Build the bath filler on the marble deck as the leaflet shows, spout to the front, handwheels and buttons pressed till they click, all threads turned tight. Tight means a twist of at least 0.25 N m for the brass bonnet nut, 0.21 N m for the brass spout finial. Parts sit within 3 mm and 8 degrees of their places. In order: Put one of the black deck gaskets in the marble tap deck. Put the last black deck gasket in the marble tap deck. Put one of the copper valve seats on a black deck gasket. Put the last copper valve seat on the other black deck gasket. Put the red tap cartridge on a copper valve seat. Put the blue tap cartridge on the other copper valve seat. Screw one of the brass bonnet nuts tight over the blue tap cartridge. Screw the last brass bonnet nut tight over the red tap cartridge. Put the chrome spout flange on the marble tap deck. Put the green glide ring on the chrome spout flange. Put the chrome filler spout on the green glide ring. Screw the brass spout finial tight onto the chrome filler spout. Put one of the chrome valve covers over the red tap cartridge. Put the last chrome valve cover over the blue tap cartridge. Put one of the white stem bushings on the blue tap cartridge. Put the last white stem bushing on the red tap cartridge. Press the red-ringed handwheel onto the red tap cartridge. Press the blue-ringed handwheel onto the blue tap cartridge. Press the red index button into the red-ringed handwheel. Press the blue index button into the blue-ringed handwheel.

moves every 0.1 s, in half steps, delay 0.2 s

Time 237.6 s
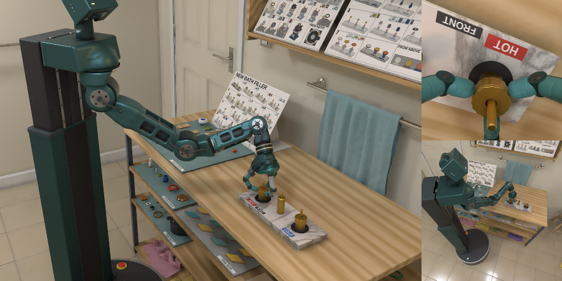C525 R552711590500600500453500588040t500471636i525514636m476514636e481673600

R500500497500412497500
R501500499500458497500i499500500
R500500500500490500500
Rt500500501i501501501
Rt500505501m504498500
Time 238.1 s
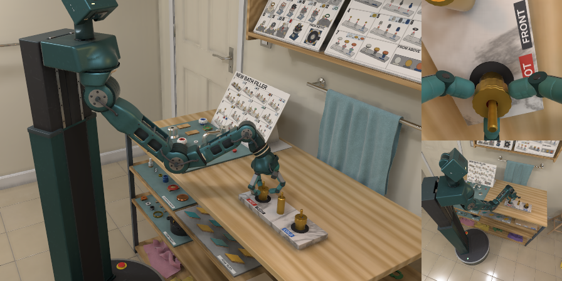C525 R552711589501600500404501527040t500471635i524514635m476514636e474681595

Ri501501501
Rm504498500
Rt500503498i495497498m505497497
Rt500510493i485491491m515491489
Rt500517488i477487483m523487481
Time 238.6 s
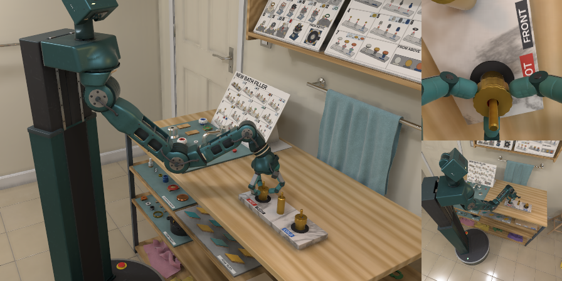C525 R552711590500600500404500527037t500474637i525515636m478512637e474680595

R499500499500528500500t500517489i479488485
R499498499500574500500t500514492i483490490m517490488
R499498499500606500500i483490489m518489487
R499500499500618500500t500516490i480489487m520488485
R497500500500620500500t500518488i478487484m522487482
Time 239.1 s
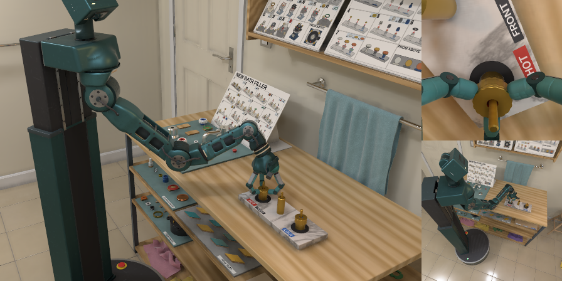C525 R552711590500600500417500556034t500475636i523513635m479512635e475679596

R497500500500620500500t500519487i477487483m524486480
R497498500499616501500m523486481
R497498500499606501500
R497498500499590501500t500514491i483490489m518489487
R496498501501556501500t500504497i494497497m506497497
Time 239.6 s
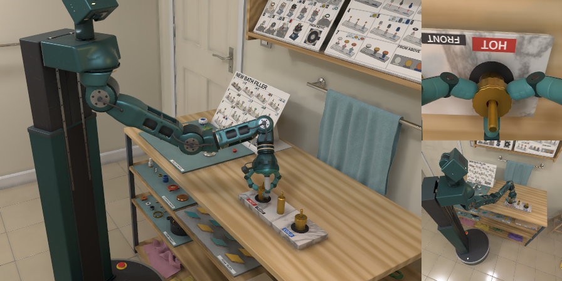C525 R552711589500600500503500600034t500474636i523513635m480512635e486665601

R496498501501514501500t500499500i500500501m500500501
R497498503500466500500t500499500i501501500m499501500
R497498503500428500500t500498500i502501500m498501500
R499500501500408500500i502501499
R499500499500410500500t500499499i501501500
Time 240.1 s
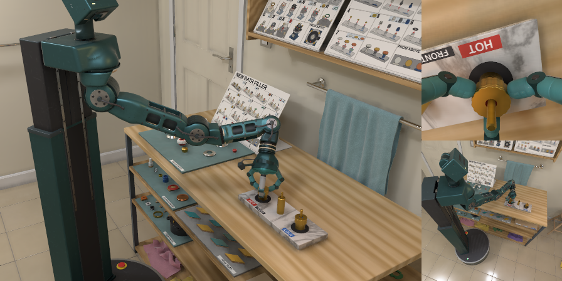C525 R552711590500600500518500598037t500472637i524514636m478513636e491656601

R500500497500442500500i499500500
R500500497m500500499
hold
Rt500503500i499499501m499500500
Rt500505501i497498502
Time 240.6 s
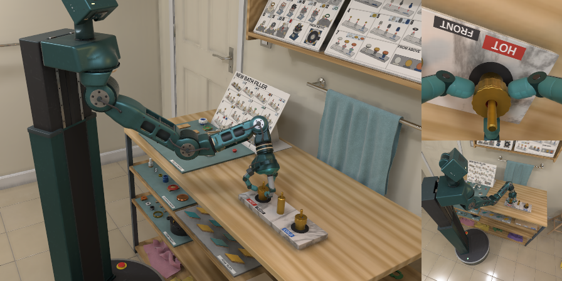C525 R552711589499600500468500595039t500471636i524514635m476514636e483670601

Ri497498501
Rt500499500i500500501
Rt500506496i490494494m510494495
Rt500514491i481489486m520489487
R501500501500506500500t500520487i475486478m525486480
R501498501500538500500t500518489i478487482m522487484
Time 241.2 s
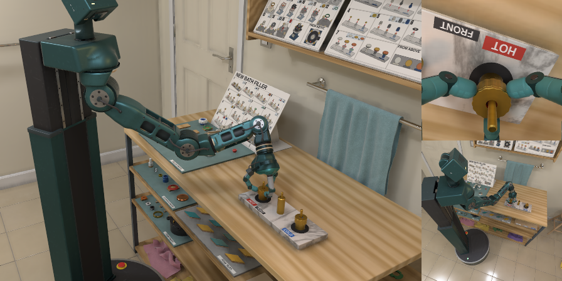C525 R552711589500600500468500595036t500473636i522513637m477513636e483670601

R501498501500574500500t500514492i482490487m518490488
R501498501500592500500t500516490i480488484m520488486
R501500501500592500500t500519487i476486480m523487482
R500498500499564499500
hold
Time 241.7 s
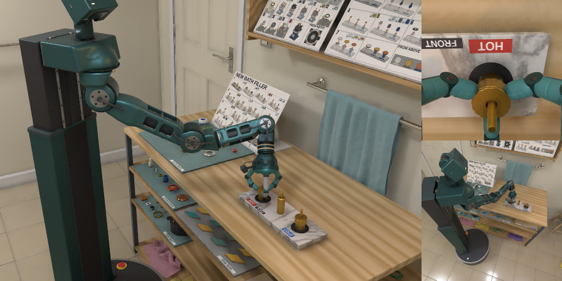C525 R552711590500600500509500600034t500474636i521512636m478513635e488661601

R500498500500508500500
hold
hold
R500498500500504500500t500516490i480488485m519489487
Rt500506496i491495495m508495496
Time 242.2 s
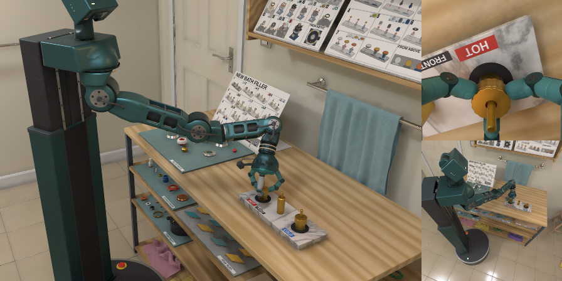C525 R552711590500600500534500594034t500474636i522513636m478512635e492653601

Rt500499500i500500501m500500501
Rt500499500i501500500m499501500
Rt500498500i501501500m498501500
Rt500498499i502501499m498501499
Rt500496500i504502500m496502500
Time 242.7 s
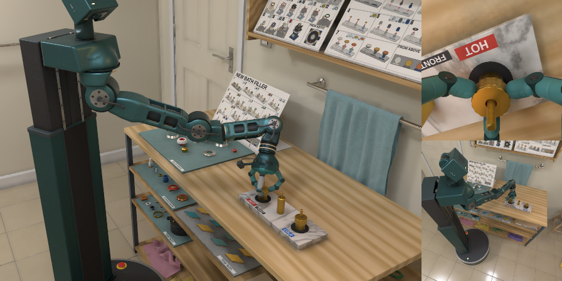C525 R552711590500600500535500594036t500472637i523513637m478513636e492652601

Ri504503500m496502501
Rt500498500
hold
hold
hold
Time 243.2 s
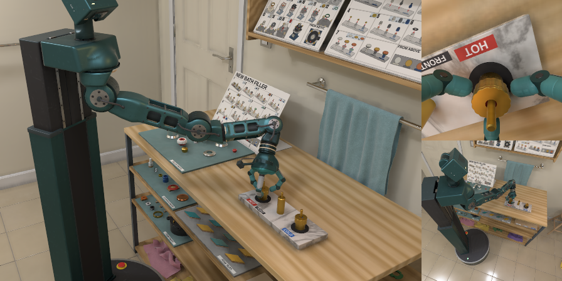C525 R552711590500600500536500593046t500468636i528516637m473515636e492652601

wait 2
R500484500500490500500t500497503i503502504m496502504
R500468500500478500500
R499454501500470500500i502501503
R499448501500466500500
R498444504500462500500
R498448507499462501500
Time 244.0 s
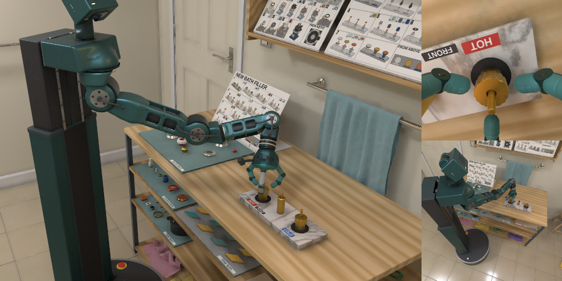C525 R552706590500600500524500597053t500466639i531518640m470517640e491656601

R497456520500462500500
R495464532500462500500
R492480555500462500500
R490490573500464500500
R485502592500464500500
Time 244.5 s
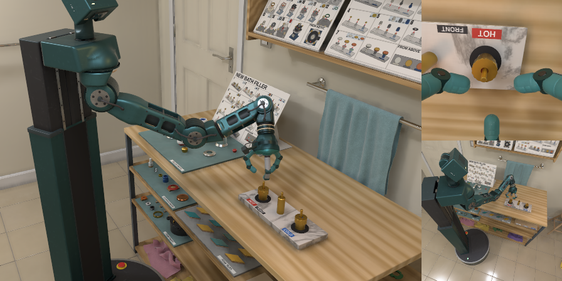C525 R551693593500600500490500600053t500465639i531518640m470518640e488660604

R481508599500464500500
R473510603500462500500
R469510601501462501500
R466508601501462501500
R464508598500464500500
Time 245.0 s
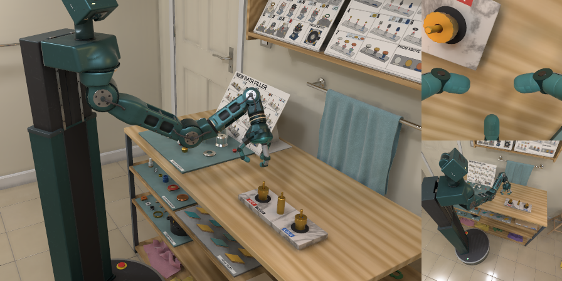C525 R547693616500600500458501591053t500465639i531518640m470518640e483666616

R458508598500462500500
R452510598500462500500
R450508595501462501500
R447508592501464501500
R446508588503464500500
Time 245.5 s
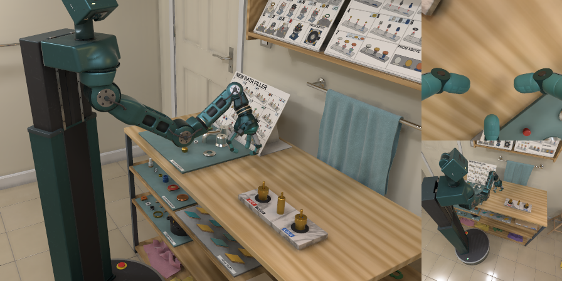C525 R537695642500600499430501571053t500465639i531518640m470518640e474671628

R440508585501462499500
R436508583500462500500
R433508580500462500500
R430510578501464501500
R430510572501464501500
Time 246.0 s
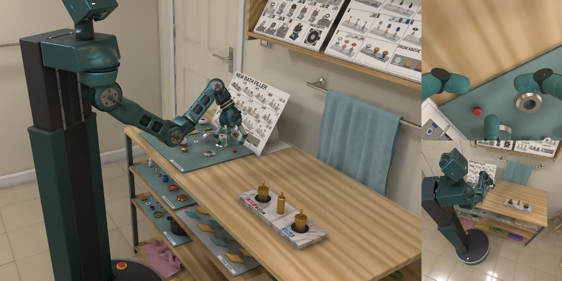C525 R522698665500600500410501544053t500465639i531518640m470518640e463676637

R433514566501466501500
R441518557500468500500
R462524536500480500500
R486524514
R499516501
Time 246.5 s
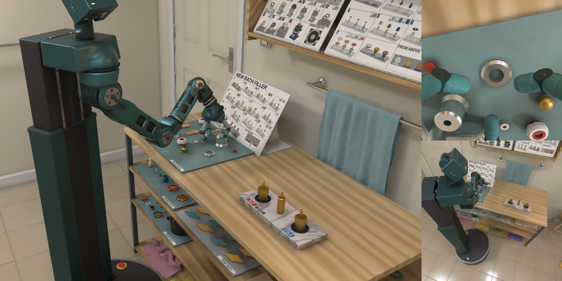C525 R504701683500600500401500514053t500465639i531518640m470518640e452680643

hold
R500500500
hold
R500502500t500499502i500500501m500500501
R500512500
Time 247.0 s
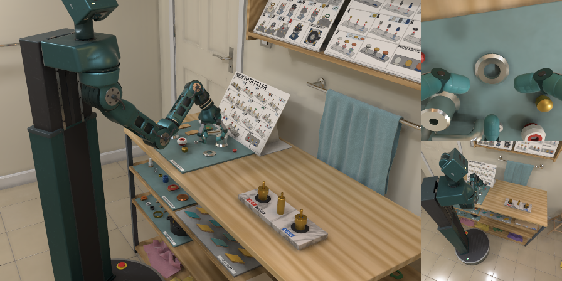C525 R503704685500600500401500511053t500465639i531518640m469518640e450681643

R501528499
R499550499
R499562499
R500558500
R500544500
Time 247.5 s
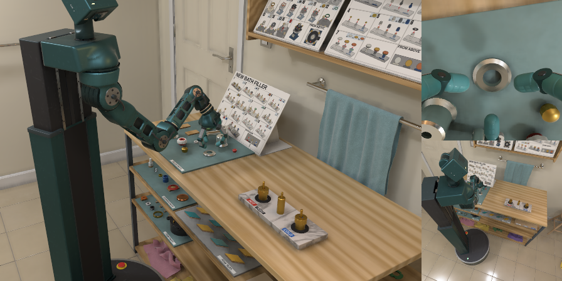C525 R502712685500600500401500511054t500464641i531518641m469518641e449683641

R500528500
R500518500
hold
R499504499t500502497i498499496m502499496
R500504500t500506495i496498495m504498495
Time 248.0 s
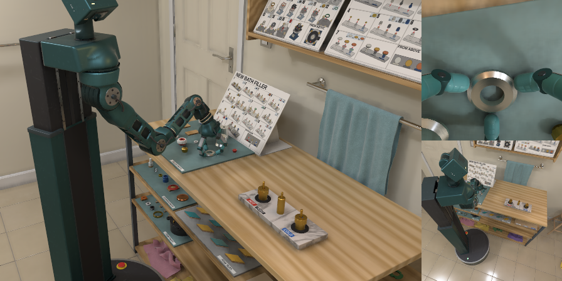C525 R503721685500600500401500511054t500465641i531518641m469518641e447686638

R500506500t500505496i496498496m504498496
Rt500501500i501500500m504498499
Rt500498503i498499500m501499500
Rt500501502i495497499m504498499
Ri495497498
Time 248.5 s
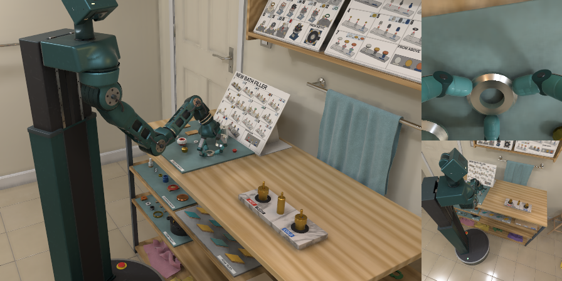C525 R503721685500600500401500511048t500468638i529517637m472516637e447686638

hold
Rt500502499
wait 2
R501496499
R501486499
R500466500
R500444500t500504498m504498498
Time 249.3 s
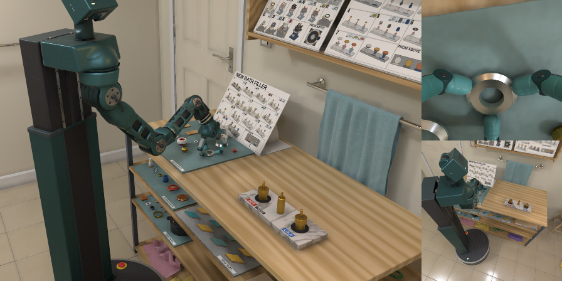C525 R503720685500600500401500511047t500467639i528516637m473516637e447686638

R500418500
R506402497i496497499
R519404493500496500500i496497499
R530420488t500503499
R529448487499496501500i496497498
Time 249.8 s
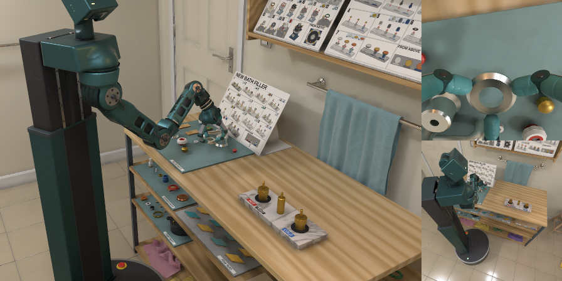C525 R503702684501600500401500511047t500468639i527516637m473516637e450682642

R523472489499496501500
R511488495
hold
R500500500
hold
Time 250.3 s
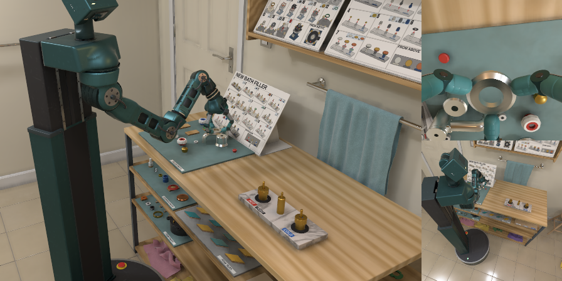C525 R509692682500600500400500508047t500468639i527516638m473516637e457675644

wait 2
B500500497
B500500487
B500500472
Rt500504498i497497498m503497499 B500500456
R502500496 B500500443
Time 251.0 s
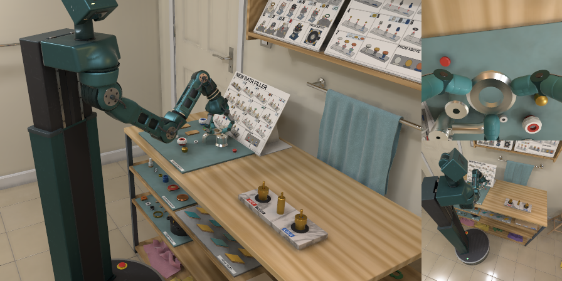C525 R511692680500600499401500510047t500468639i527516638m473516637e457675644

B500500434
Ri497497498m503497498 B500500427
Ri497497498m503497498 B500500424
Ri497497498m503497498 B500500424
Ri497497499m503497499 B500500428
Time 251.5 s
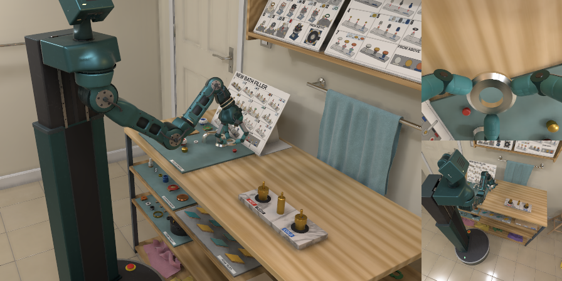C525 R525692652500600500405500532047t500468639i527516638m473516638e464675630

Ri497497499m503497499 B500500433
Ri497497499m503497499 B500500443
Ri497497498m503497498 B500500456
Ri497497498m503497498 B500500471
R500498503i497497498m503497498 B500500486
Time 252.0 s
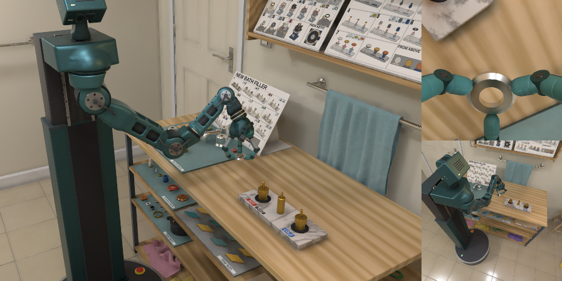C525 R532692620500600500415500553047t500468639i527516638m473516638e468675612

R498498504i497497498m503497498
Ri497497499m503497499
Ri497497499m503497499
Ri497497499m503497499
Ri497497498m503496498
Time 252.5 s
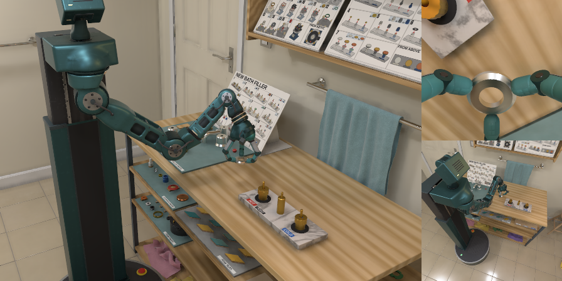C525 R532692615500600500417500556047t500468639i527516638m473516638e469675609

Ri497497498m503496498
R500500500i497497498m503496498
Ri497497498m503496498
Ri497497498m503496498
Ri497497498m503496498
R503500494i497497498m503496498
R510500485500498500500i497497498m503496498
R522500465501496499500i497497498m503496498
R538498442501494499500i497497499m503496498
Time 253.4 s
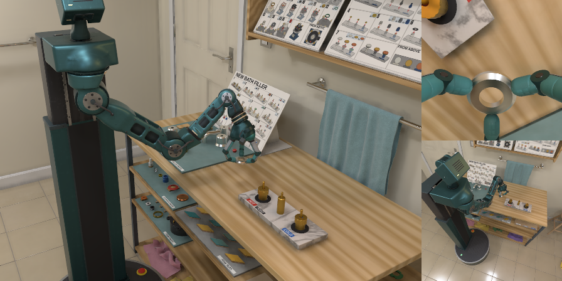C525 R533692615500600500417500556047t500468639i527516638m473516638e469675609

R550498425500492500500i497497499m503496498
R557498415500490500500i497497499m503496498
R559500414501490499500i497497498m503496498
R559500411500490497500i497497498m503496498
R557500412499488499500i497497498m503496498
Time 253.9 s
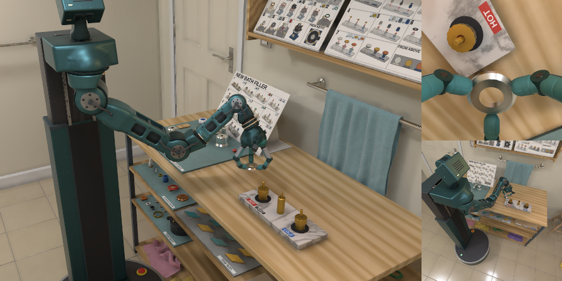C525 R543692600499600500414499551046t500468639i527516638m473516638e474671600

R559498411499486499500i498497498m503496498
R559498414501486499500i498497499m503496498
R554500421501488499500i498497499m503496498
R544502433500490497500i498497499m503496498
R528504457i497497499m503496498
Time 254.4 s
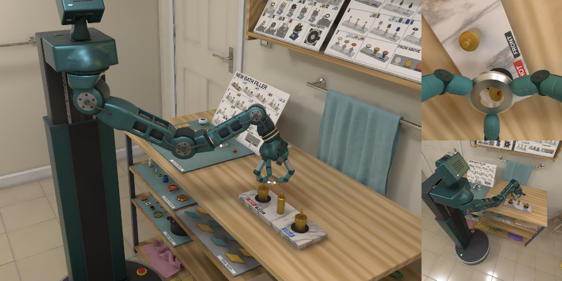C525 R558692578499600500409499541047t500468639i527516638m473516638e482661586

R513506479499496499500i498497499m503496498
R506504494499498499500i498497499m503496498
Ri498497499m503496499
Ri498497499m503496499
Ri498497499m503496499
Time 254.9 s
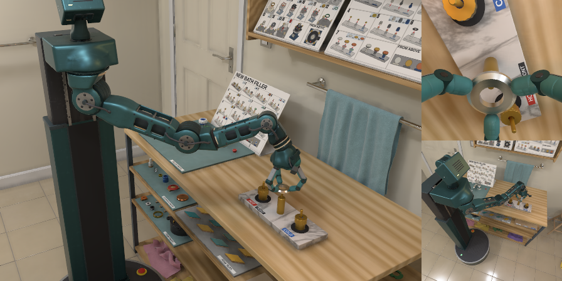C525 R565694567499600500407499536046t500468639i527516638m473516638e485653580

R499506501i498497499m503496498
R499520501i498497499m503496498
R500532503i498497499m503496498
R500538500i498497499m503496498
R500534500i498497499m503496498
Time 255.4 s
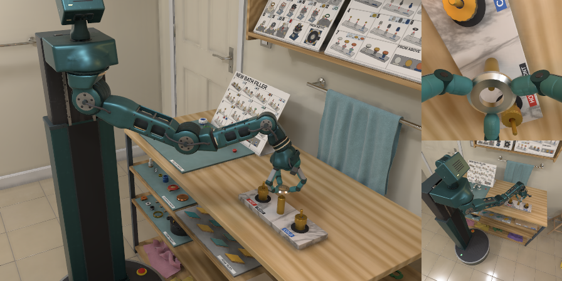C525 R565695568500600500407500536046t500468639i527516638m473516638e484654580

R499528499i498497499m503496498
R500528500i498497499m503496498
R500544500i498497499m503496498
R500556500i498497499m503496498
R500556500i498497499m503496498
